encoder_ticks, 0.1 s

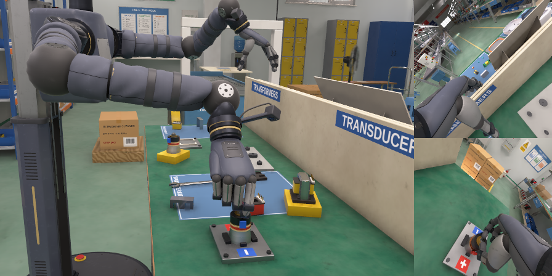R joints 62 72 -72 84 45 -82 95, 518 -595 61, 1 0 -100, 20 -98 0, 2, tips 16 34 107, 19 57 109, 6 45 63, -10 43 56, -22 42 51. L joints 86 25 -62 92 53 -97 55, 616 89 284, 0 0 -100, -100 0 0, 96, tips 15 12 123, 21 -106 124, 4 -106 125, -13 -107 122, -28 -104 102. Torso joints 656. Base. Camera 464 -1218 358, -1 97 -24, 100 2 2
2756,2871,1230,3001,2565,1118,3130,2,16,34,107,19,57,109,6,45,63,-10,43,56,-22,42,51,3025,2333,1338,3092,2656,944,2677,96,15,12,123,21,-106,124,4,-106,125,-13,-107,122,-28,-104,102,656,0,0,2048

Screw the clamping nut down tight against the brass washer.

2752,2876,1229,3003,2568,1136,3108,0,21,49,99,22,43,99,6,45,62,-11,43,55,-21,41,51,3026,2331,1338,3090,2656,944,2676,96,15,12,123,21,-106,124,4,-106,125,-13,-107,122,-28,-104,102,656,0,0,2048
